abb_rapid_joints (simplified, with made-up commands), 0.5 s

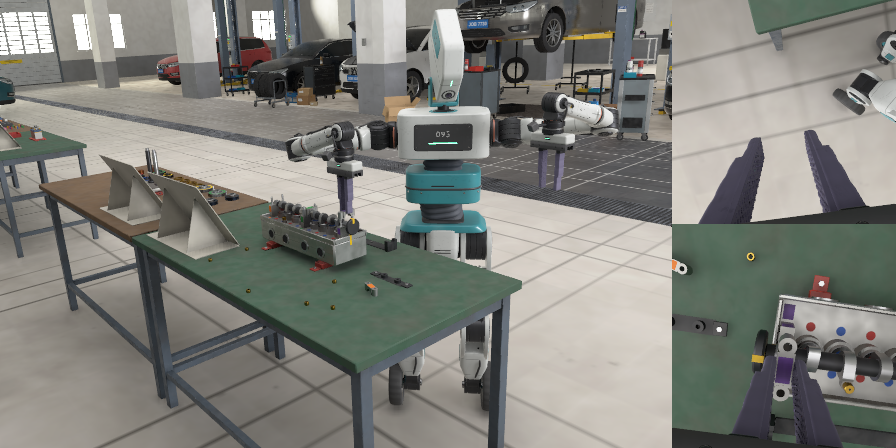R joints 78 66 -61 116 93 -108 89, 394 -315 204, 1 0 -100, -64 -77 0, 17. L joints 119 75 -94 120 109 -107 3, 345 338 271, 1 0 -100, -70 -71 -1, 44. Torso joints 387. Base. Camera 2275 23 763, -93 -19 -30, -18 98 -5
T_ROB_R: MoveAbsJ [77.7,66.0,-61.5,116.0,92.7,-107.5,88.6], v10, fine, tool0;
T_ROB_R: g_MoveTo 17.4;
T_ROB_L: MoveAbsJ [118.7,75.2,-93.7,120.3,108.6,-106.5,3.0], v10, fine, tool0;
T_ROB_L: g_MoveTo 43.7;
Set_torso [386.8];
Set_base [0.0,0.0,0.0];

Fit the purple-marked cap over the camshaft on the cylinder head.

T_ROB_R: MoveAbsJ [76.1,66.3,-62.1,116.3,91.5,-106.0,88.3], v30, fine, tool0;
T_ROB_R: g_MoveTo 0.0;
